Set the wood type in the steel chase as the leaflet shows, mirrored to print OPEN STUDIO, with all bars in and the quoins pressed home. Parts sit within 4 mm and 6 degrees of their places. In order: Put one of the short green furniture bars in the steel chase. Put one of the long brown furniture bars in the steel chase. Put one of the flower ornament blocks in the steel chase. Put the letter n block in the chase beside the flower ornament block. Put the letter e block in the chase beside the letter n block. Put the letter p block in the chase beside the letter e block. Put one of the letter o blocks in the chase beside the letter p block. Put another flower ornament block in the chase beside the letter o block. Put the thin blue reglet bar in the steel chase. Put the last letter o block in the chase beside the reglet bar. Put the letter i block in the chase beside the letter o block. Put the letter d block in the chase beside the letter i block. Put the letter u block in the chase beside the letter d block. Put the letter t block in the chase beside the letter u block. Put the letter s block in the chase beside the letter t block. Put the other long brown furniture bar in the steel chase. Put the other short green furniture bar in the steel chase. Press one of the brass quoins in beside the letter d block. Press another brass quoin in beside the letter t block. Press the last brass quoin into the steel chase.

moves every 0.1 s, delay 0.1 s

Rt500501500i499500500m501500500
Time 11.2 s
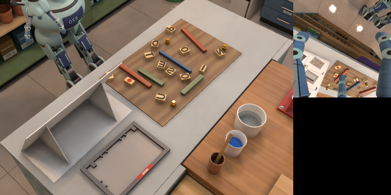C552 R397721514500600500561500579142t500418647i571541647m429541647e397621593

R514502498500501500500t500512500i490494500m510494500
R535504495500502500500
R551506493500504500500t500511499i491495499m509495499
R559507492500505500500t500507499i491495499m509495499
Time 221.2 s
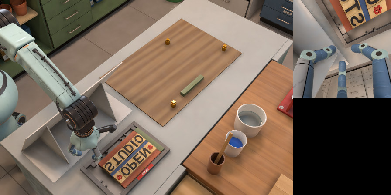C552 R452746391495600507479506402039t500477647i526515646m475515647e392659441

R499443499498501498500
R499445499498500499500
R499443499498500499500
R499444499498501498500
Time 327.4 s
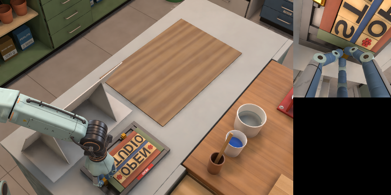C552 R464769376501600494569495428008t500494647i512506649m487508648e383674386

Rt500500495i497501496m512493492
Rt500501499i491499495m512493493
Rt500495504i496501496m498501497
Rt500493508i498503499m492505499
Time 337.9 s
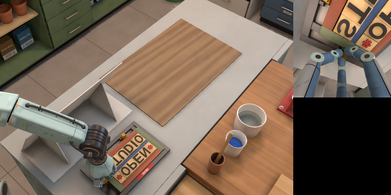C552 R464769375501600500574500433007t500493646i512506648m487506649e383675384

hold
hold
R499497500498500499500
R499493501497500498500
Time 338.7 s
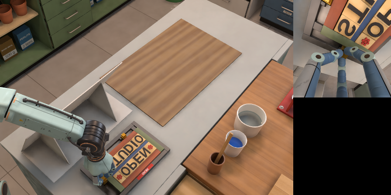C552 R464766376503600497574496433007t500493646i512506648m487506648e382671385

R498495498
hold
hold
hold
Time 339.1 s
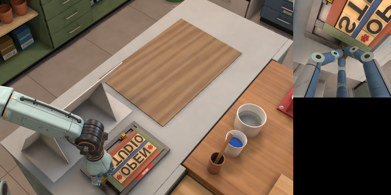C552 R463764375503600497574496433007t500493646i512506648m487506648e381670385

R501503499502500500500
R502506498503500499500
R502505500503500499500
R502502502
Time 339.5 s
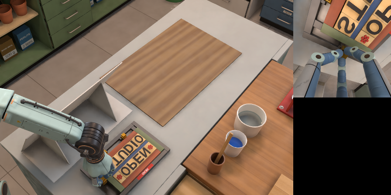C552 R464765375504600500574497433007t500493646i512506648m487506648e381670384

R502501502
R501502501
R500504500
R499505500
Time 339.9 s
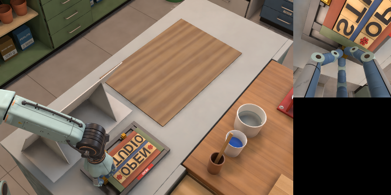C552 R464766375504600501574498433007t500493646i512506648m487506648e382672384

R499506500
R500506500
R500504500
hold
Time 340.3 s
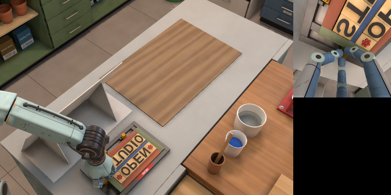C552 R464769375504600501574498433007t500494646i512506648m487506648e382673384

hold
R500503501
R500507502
R499509502500500501500
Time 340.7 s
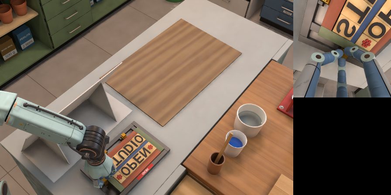C552 R464769375504600501574498433007t500494645i512506648m487506648e382673384

R499510502t500500501i498500498m504499498
R500511501i497499497m506499496
R500511501i496498497m509498495
Ri493498497m512497495
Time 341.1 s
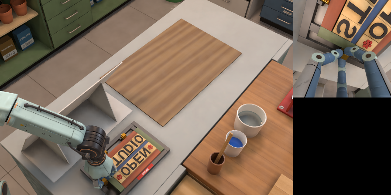C552 R464770375504600500574498433008t500493646i512506646m486507647e383674384

Rt500501499i492498498m515496495
Rt500502498i490497498m515498497
hold
hold
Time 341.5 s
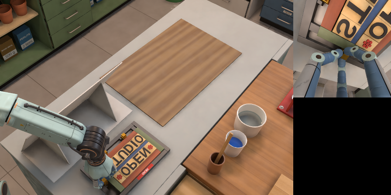C552 R464770375504600500574497433007t500493646i512506647m487506647e383674384

R500507502t500501500i496500499m505499498
R500503502t500502500i495500498m507499497
R500501502i493499497m510498495
R500499502t500503499i491499496m513497494
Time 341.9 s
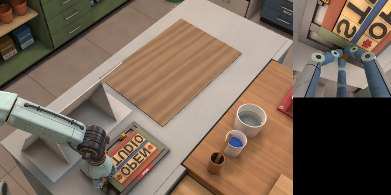C552 R464770376503600500574498433008t500493646i512507648m486507648e383674384

R500498501i490498495m516496492
R500498501t500502498i489497494m519495490
R500497501
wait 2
Rt500493501i506504500m496503500
Rt500488501i509505499m493504500
Rt500487502m490506500
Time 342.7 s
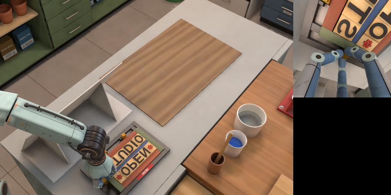C552 R464769376503600501574499433009t500493645i513508647m487508648e383673384

R500500501t500497500i506503500
R500501500t500504500i500500501m499501500
Rm503498499
Ri498498500
